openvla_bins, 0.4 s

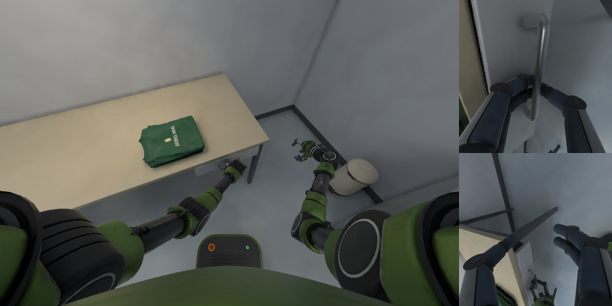R 395 -13 956, -18 7 98, 32 95 -1, 58, tips 0 -38 145, 12 37 147, -12 37 146. L -7 86 1053, -29 -26 92, 25 91 33, 0, tips 0 5 141, 12 0 142, -12 0 142. Base. Head 0 57. Camera 1647, 0 -54 -84

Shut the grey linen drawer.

128 128 128 128 128 128 117 128 128 128 128 128 128 128 128 128 126 124 130 128 128 128 0 128 128 128 128 128 128 128 128 128 128 128 128 128 128
